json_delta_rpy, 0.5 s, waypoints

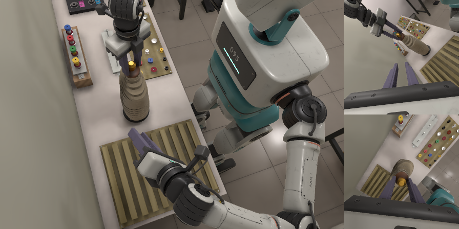R 431 -131 333, 0 0 -100, -91 -41 0, 42. L 499 125 404, 15 -82 -55, -62 35 -70, 25. Base. Camera 553 338 1057, -23 -33 -92, -92 39 8

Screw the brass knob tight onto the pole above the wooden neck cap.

{"right": {"position": {"x": 0.4, "y": -0.2, "z": -0.7}, "rotation": {"roll": 0.0, "pitch": 0.0, "yaw": 63.1}}, "left": {"position": {"x": 0.1, "y": -0.1, "z": 0.0}}}
